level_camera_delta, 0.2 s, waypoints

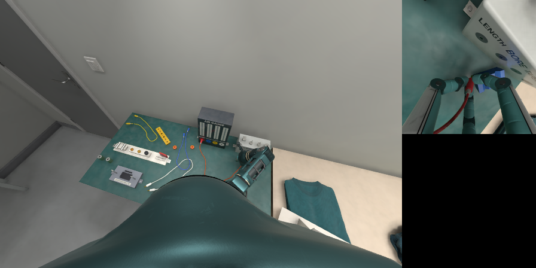R 277 812 325, 20 96 21, 97 -17 -17, 6, tips 0 -9 150, 14 8 150, -8 5 150. Base. Camera 1653, 0 83 55, 100 0 0

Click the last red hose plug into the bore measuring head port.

R500494500509491488494t500513492i485490491m516490489 B500500500
